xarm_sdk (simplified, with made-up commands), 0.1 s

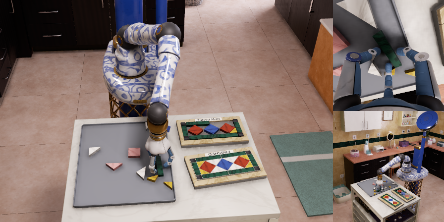R 604 97 844, 0 0 -100, 84 55 0, 42, tips 0 -29 147, 25 15 146, -25 15 146. Base. Camera 1767 33 2001, -79 6 -61, 7 100 1
arm.set_servo_cartesian([603.6, 96.9, 843.6, -179.9, -0.2, 123.1])
arm.set_gripper_position(251)
arm.move_thumb(0.0, -29.1, 146.9)
arm.move_index(24.8, 14.7, 146.3)
arm.move_middle(-24.9, 14.7, 146.4)
base.move(0.0, 0.0, 0.0)

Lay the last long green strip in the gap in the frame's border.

arm.set_servo_cartesian([602.7, 97.1, 840.3, -180.0, -0.2, 123.1])
arm.set_gripper_position(252)
arm.move_thumb(0.0, -29.0, 146.9)
arm.move_index(24.9, 14.8, 146.2)
arm.move_middle(-24.7, 14.8, 146.4)
base.move(0.0, 0.1, 0.0)
